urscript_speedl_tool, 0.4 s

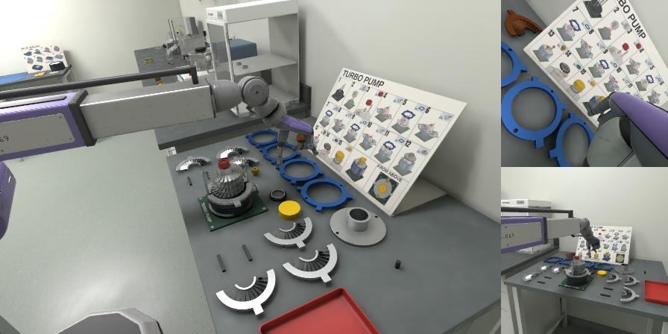R 92 405 660, 4 98 -20, 94 3 33, 65, tips 15 -10 122, 15 103 119, 6 36 86, -9 31 79, -18 32 70. Base. Camera 516, -6 54 84, 99 11 0

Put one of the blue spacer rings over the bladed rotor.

speedl(in_tool([-0.161, 0.093, 0.143, 0.04, 0.36, 0.03]), a=5)
rq_move(79)
set_thumb([0.000, 0.000, 0.000])
set_index([0.000, 0.000, 0.000])
set_middle([0.000, 0.000, 0.000])
set_ring([0.000, 0.000, 0.000])
set_little([0.000, 0.000, 0.000])
set_base([0.000, 0.000, 0.000])
